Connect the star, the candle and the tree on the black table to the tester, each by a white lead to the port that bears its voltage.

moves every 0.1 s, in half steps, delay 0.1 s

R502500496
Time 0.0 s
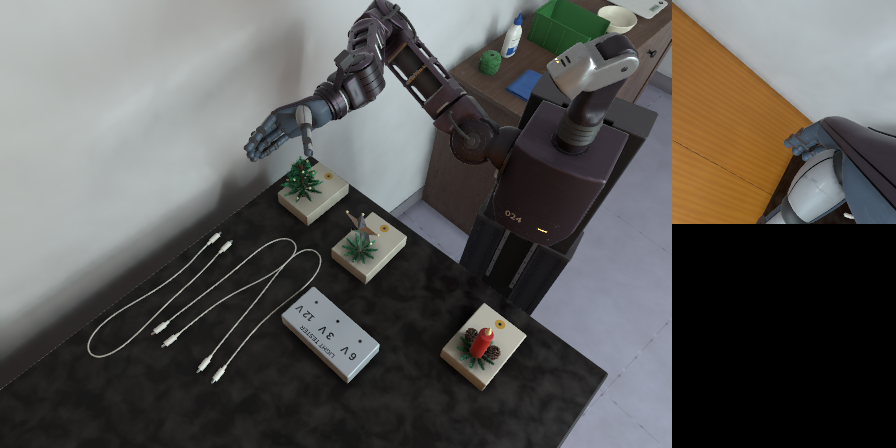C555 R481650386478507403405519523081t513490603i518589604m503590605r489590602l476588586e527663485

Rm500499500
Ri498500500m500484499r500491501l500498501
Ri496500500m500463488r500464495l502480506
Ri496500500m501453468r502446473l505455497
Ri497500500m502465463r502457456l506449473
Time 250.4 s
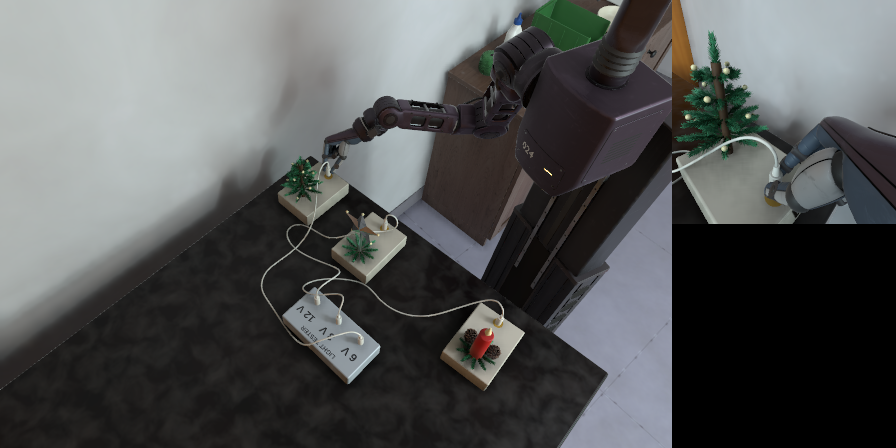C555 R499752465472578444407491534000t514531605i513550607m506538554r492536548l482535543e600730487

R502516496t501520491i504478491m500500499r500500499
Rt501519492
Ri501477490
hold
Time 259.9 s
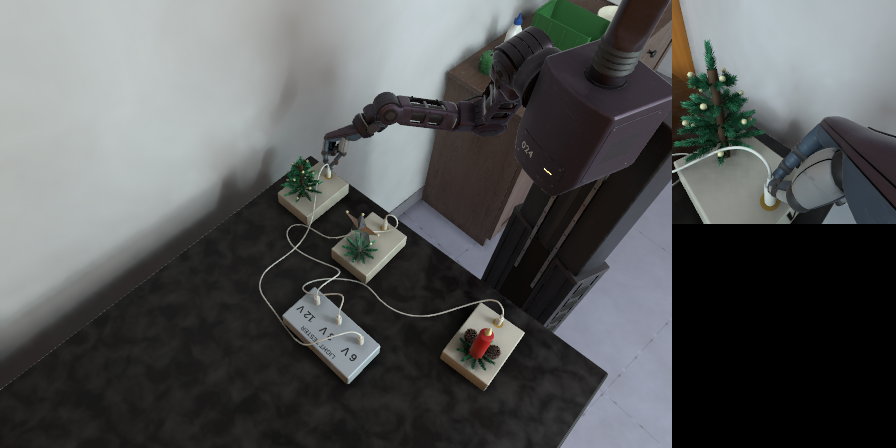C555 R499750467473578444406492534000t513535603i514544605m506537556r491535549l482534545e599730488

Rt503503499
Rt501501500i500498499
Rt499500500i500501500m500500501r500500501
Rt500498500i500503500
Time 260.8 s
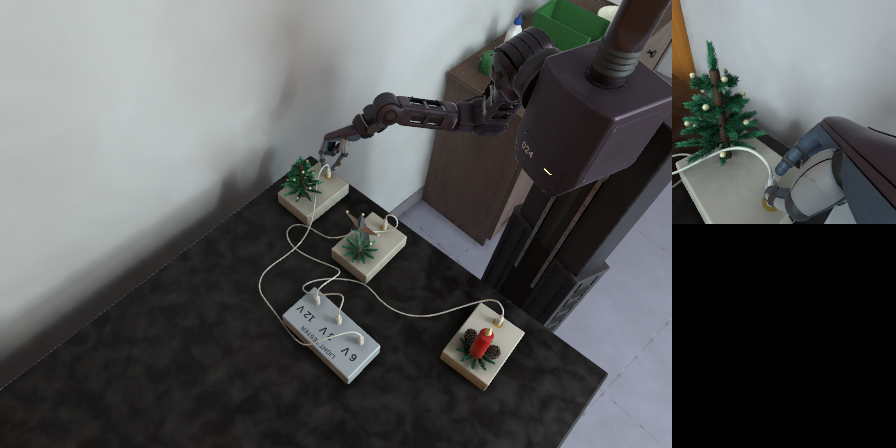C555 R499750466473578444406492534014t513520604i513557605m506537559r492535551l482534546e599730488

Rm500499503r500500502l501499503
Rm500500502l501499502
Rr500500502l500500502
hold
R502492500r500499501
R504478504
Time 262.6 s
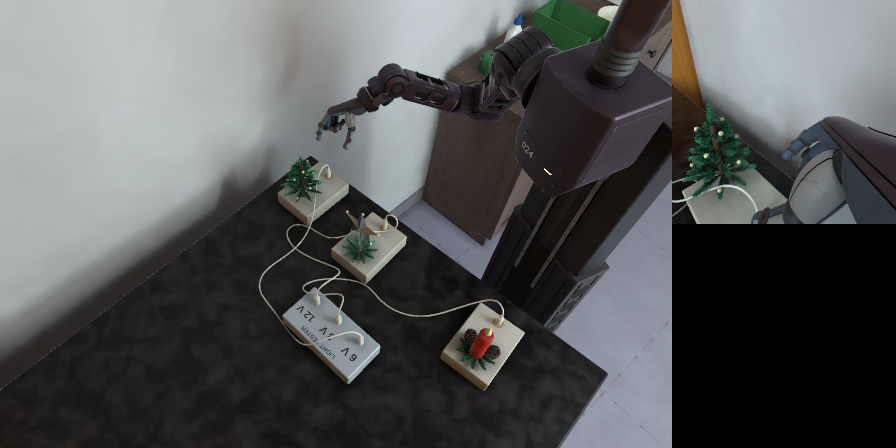C555 R501725471472575440405490531041t513503604i513576606m506536562r492534555l482533550e597724498

R497410486487484515500
R494422477486482517500
R494438473487484515500
R497452472489488513500
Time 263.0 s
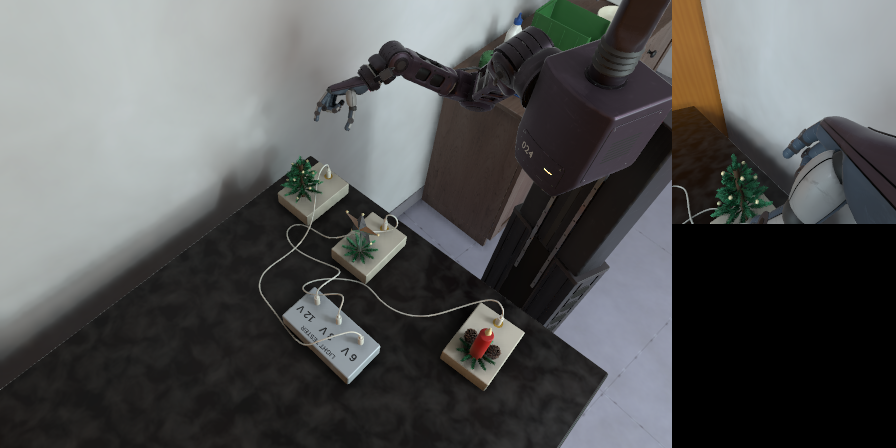C555 R501710466472566431404482522042t513502605i513576605m506536562r492534555l482533550e592721502

R498464474491490511500
R500478482
hold
hold
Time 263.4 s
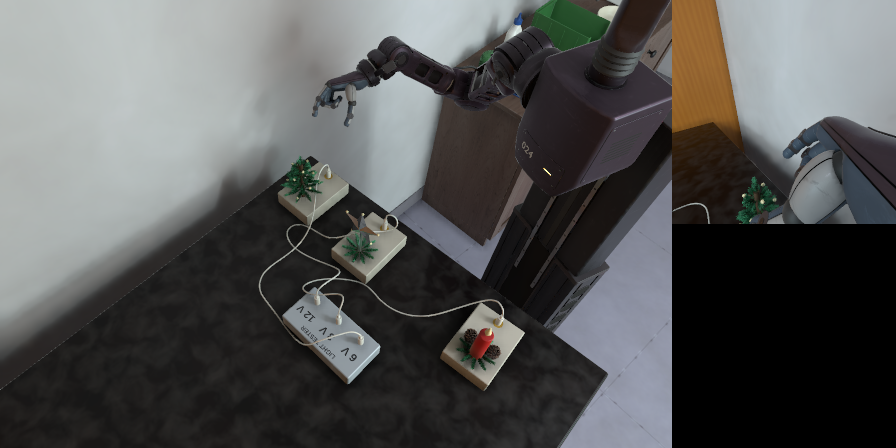C555 R500706464472563428404479519042t513502605i513576605m506536562r492534555l482533550e590721502

hold
hold
hold
hold
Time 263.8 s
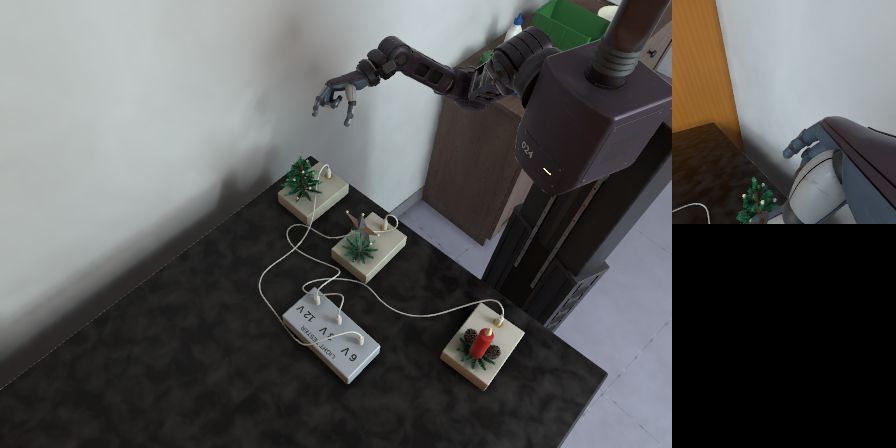C555 R500706464472563428404479519042t513502605i513576605m506536562r492534555l482533550e590721502

hold
hold
hold
hold
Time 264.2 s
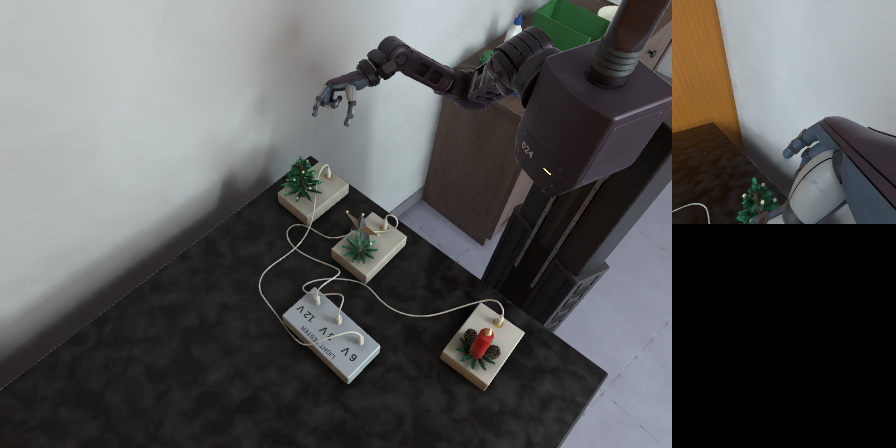C555 R500706464472563428404479519042t513502605i513576605m506536562r492534555l482533550e590721502

done
